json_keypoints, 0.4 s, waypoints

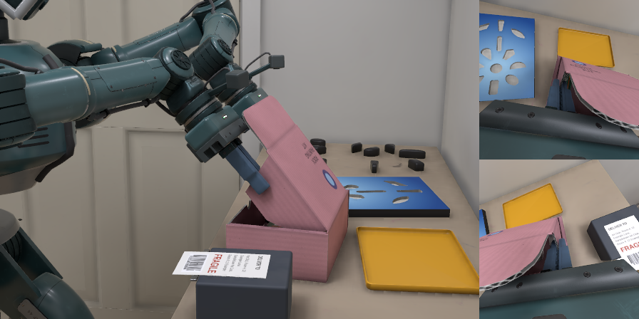R 532 -91 139, 67 4 -74, 5 -100 -1, 2. L 521 116 139, 66 5 -75, 8 -100 1, 2. Base. Camera 809 -1018 411, -31 92 -24, 95 32 0
{"right": {"points": [451.6, -95.4, 227.9, 531.6, -79.6, 139.1, 532.6, -101.9, 138.9]}, "left": {"points": [440.9, 110.6, 228.7, 521.5, 104.9, 139.2, 519.8, 127.0, 139.1]}, "base": [0.0, 0.0, 0.000]}

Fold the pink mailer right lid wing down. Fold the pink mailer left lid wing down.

{"right": {"points": [416.9, -99.4, 174.4, 516.2, -79.2, 109.1, 518.5, -102.5, 109.6]}, "left": {"points": [407.7, 108.5, 174.4, 508.1, 103.6, 107.8, 507.0, 126.9, 108.6]}}
